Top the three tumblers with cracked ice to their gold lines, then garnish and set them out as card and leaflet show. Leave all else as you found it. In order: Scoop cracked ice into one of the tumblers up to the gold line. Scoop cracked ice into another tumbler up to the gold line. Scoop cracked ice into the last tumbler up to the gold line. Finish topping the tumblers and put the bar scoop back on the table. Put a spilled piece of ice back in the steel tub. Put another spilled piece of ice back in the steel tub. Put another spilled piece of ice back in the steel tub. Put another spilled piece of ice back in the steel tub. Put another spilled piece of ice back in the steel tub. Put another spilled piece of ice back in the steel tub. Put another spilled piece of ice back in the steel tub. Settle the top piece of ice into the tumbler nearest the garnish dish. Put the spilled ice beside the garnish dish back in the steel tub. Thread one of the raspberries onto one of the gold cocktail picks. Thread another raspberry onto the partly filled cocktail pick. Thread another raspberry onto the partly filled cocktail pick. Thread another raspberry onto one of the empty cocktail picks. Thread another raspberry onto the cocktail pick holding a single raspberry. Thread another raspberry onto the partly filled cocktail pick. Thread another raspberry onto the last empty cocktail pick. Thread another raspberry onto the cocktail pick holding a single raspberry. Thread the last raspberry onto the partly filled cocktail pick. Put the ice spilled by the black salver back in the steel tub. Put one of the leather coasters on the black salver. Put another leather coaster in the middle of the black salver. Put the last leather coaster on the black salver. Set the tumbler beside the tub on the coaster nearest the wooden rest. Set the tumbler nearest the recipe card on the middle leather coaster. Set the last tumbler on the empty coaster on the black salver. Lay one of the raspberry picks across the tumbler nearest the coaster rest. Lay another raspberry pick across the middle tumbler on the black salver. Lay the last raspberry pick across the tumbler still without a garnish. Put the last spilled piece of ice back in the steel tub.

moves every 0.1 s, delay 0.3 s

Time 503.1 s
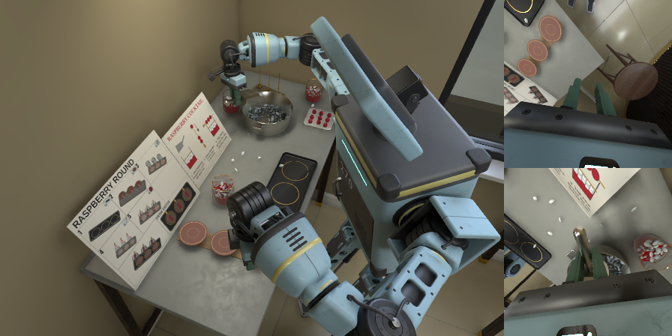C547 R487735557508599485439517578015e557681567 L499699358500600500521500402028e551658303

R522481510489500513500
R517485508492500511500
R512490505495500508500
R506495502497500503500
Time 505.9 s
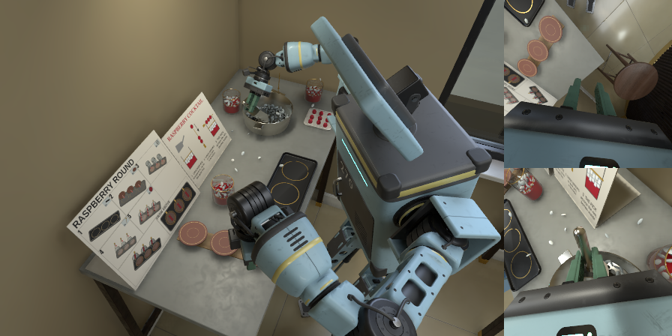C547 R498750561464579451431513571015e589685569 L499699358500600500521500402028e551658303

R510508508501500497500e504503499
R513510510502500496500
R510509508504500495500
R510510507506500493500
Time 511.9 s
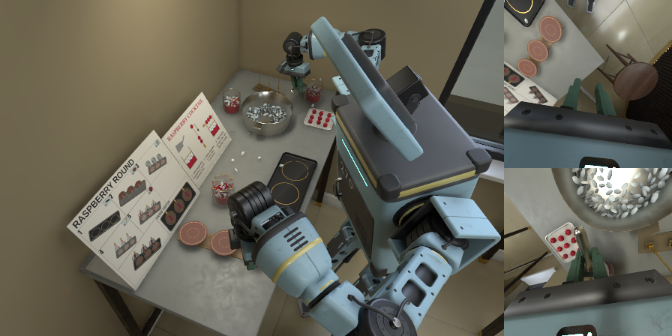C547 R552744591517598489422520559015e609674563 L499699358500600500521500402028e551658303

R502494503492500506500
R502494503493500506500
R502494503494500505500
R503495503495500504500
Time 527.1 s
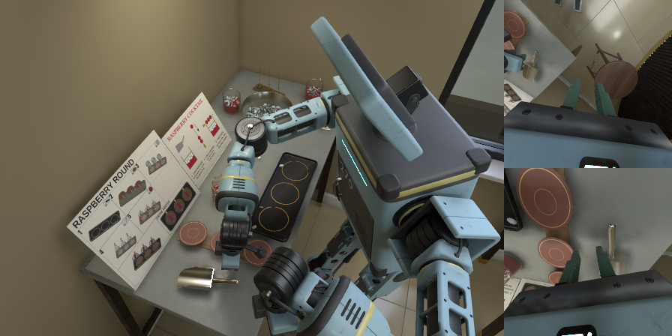C547 R485761394490599513498513401026e500692459 L512700323500600500522500402028e577665286

R523500549496497496500
R522501549496497496500
R520502547497496496500
R515501539498497497500
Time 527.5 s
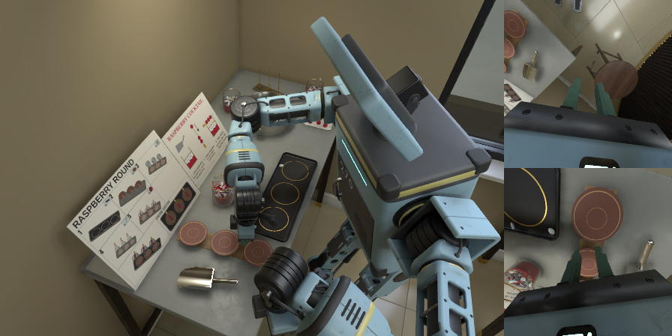C547 R496760414495600505505505400026e495691484 L512700323500600500522500402028e577665286

R510501527499499497500
R506501514500499498500
R502501505
hold
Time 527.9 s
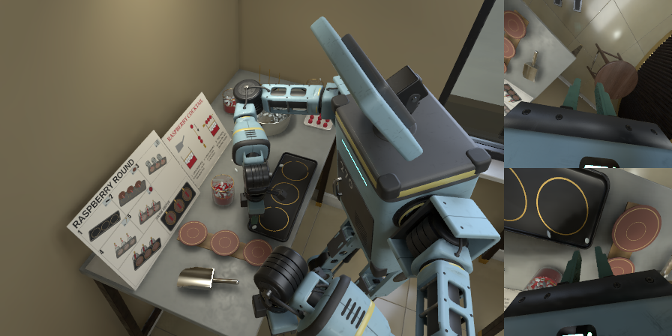C547 R503760433499600500510500400026e498692506 L512700323500600500522500402028e577665286

hold
hold
R500501500499497502500
R499502499497493503500
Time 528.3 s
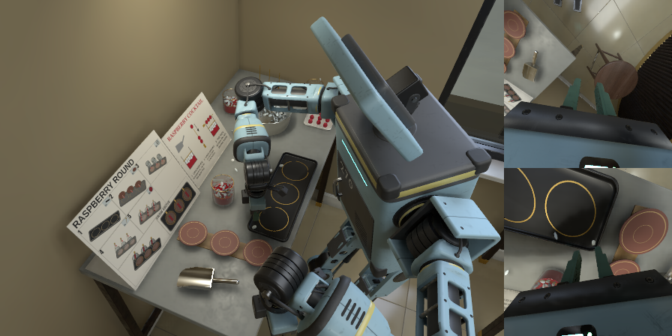C547 R504760435500600500511500401026e499692510 L512700323500600500522500402028e577665286

R499503498496489505500
R499503498495486507500
R499503498495485507500
R499503498495485507500
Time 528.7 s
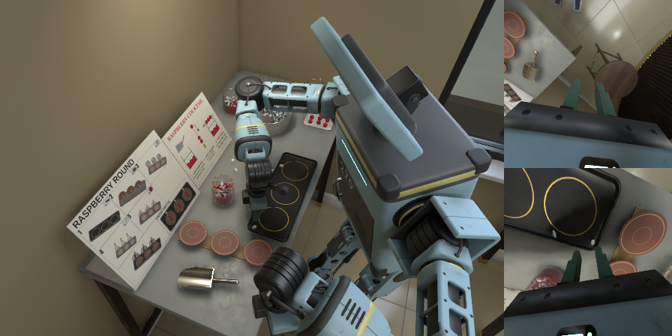C547 R504761435497600497518498402026e499692511 L512700323500600500522500402028e577665286

R499504498494484507500
R498504498494484507500
R499503498495485507500
R499503498495485507500
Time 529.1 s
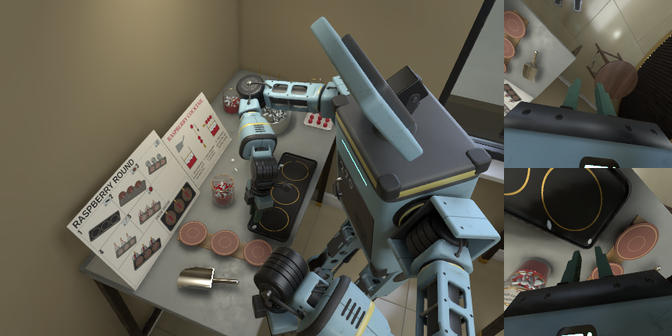C547 R504762434487598488540494409026e501693515 L512700323500600500522500402028e577665286

R500504497494485507500
R499504497494485508500
R500503497495484508500
R500503498495485507500
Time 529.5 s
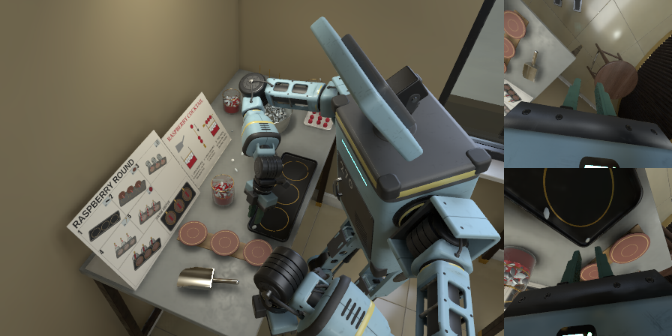C547 R503763433481595475562492422026e503694520 L512700323500600500522500402028e577665286

R500503497495485507500
R500503497495485507500
R500503498494485507500
R500505499495487506500
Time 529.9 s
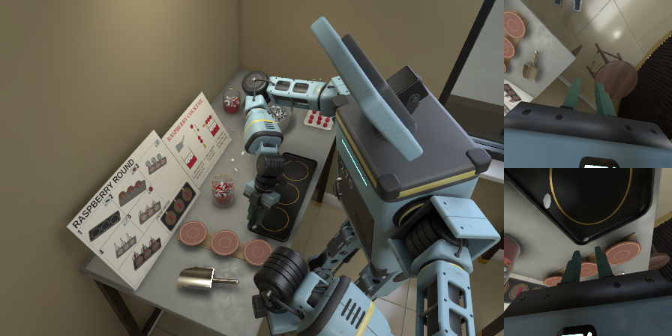C547 R503764432477591464577494437026e506695525 L512700323500600500522500402028e577665286

R501509499497491504500e503501504
R500512499498496502500
R500512499
R500510500
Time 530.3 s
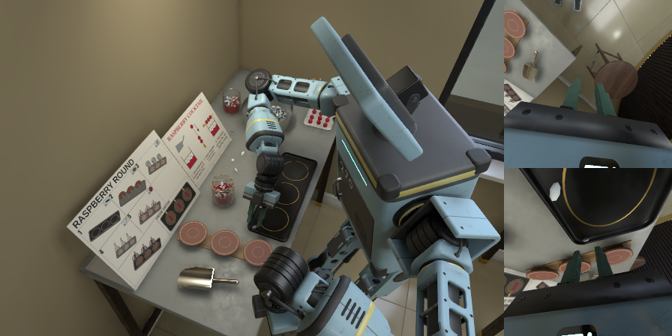C547 R503766431477585452590499456026e509696530 L512700323500600500522500402028e577665286

hold
R500501500
hold
hold
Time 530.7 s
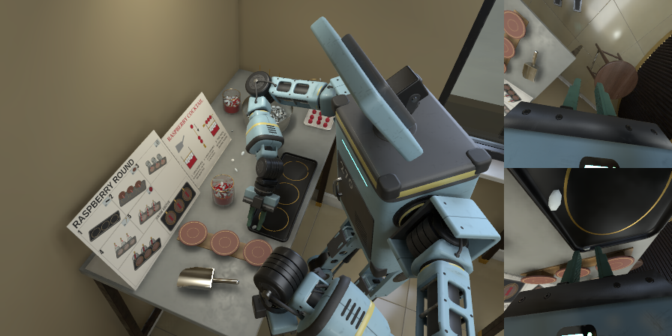C547 R503771430478584450591500459026e509698530 L512700323500600500522500402028e577665286

R500501500
R500502500
R500503500
R500500500
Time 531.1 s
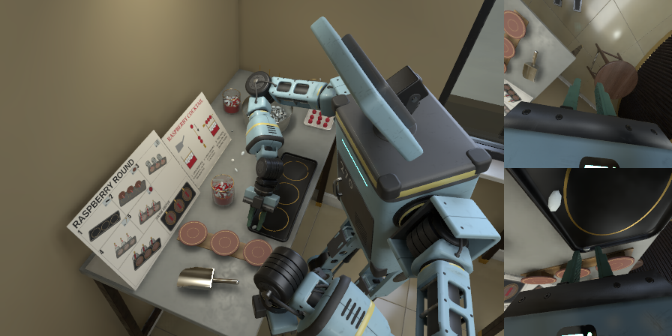C547 R503771430478584450591500459026e509698530 L512700323500600500522500402028e577665286

hold
hold
hold
hold
